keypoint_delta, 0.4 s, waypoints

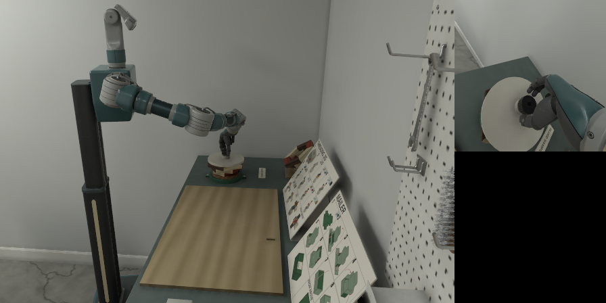R -8 644 1746, 0 100 1, -35 -1 94, 53, tips 15 13 124, 23 81 125, 6 80 125, -10 40 66, -21 39 59. Base. Camera 1648, 0 35 94, 100 0 0

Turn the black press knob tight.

R501500500498501503501501495t500503500i500497500m500497500r500500500l500500500
